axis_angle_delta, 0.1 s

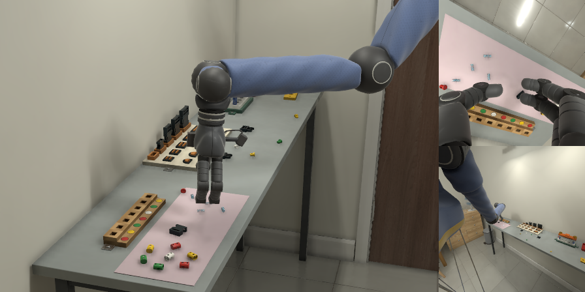R 945 -205 63, 10 4 -99, 36 93 7, 31, tips 0 -28 159, 15 26 160, -15 26 160. Base. Camera 1591 1065 722, -44 -83 -35, -88 47 1

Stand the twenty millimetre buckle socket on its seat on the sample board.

position: 2.5 0.1 -0.1; rotation: -0.05 -0.13 0.99 24.1; thumb: 0.0 0.0 0.0; index: 0.0 0.0 0.0; middle: 0.0 -0.1 0.0
base: 0.0 0.0 0.0
